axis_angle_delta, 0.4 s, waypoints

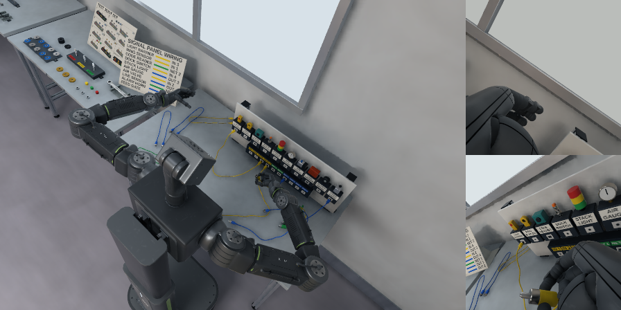R 467 -57 268, -27 91 -33, 96 20 -21, 2, tips 9 28 90, 16 47 91, 5 38 52, -8 36 47, -18 35 42. L 507 402 386, 55 -79 -26, -82 -57 0, 81, tips 13 10 103, 18 -89 104, 3 -90 105, -11 -90 102, -24 -88 86. Base. Camera -249 -359 1390, 52 32 -79, 66 -74 13

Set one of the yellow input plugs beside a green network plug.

right position: -1.3 5.5 -5.2; rotation: -0.85 -0.10 0.51 4.0; gripper: 0.0; thumb: 0.4 1.2 -0.6; index: 0.2 -1.0 -0.6; ring: 0.0 0.0 0.0; little: 0.0 0.0 0.0
left position: 0.0 0.0 0.0; thumb: 0.0 0.0 0.0
base: 0.0 0.0 0.0
